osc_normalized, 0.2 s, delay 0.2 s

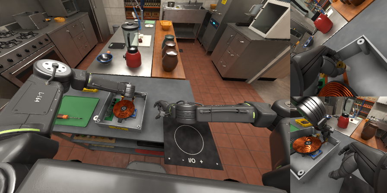R 403 -24 153, -6 43 -90, 99 16 1, 40, tips 12 3 105, 13 75 105, 5 36 62, -8 34 56, -17 33 50. L 562 140 62, -1 0 -100, -98 -19 1, 17, tips 13 -25 104, 19 -54 105, 5 -54 105, -8 -34 48, -18 -35 43. Base. Head 6 51. Camera 130 8 628, 62 6 -78, 10 -99 0

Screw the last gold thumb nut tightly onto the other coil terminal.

[0.000, 0.000, 0.000, 0.000, 0.000, 0.000, 0.01, 0.000, 0.000, 0.000, 0.000, 0.000, 0.000, 0.000, 0.000, 0.000, 0.000, 0.000, 0.000, 0.000, 0.000, 0.000, -0.004, 0.004, 0.001, -0.003, 0.008, -0.433, 0.94, 0.000, 0.000, 0.000, 0.000, 0.000, 0.000, 0.000, 0.000, 0.000, 0.000, -0.005, -0.006, 0.000, 0.000, 0.000, 0.000, 0.000, 0.000, 0.000, 0.000]
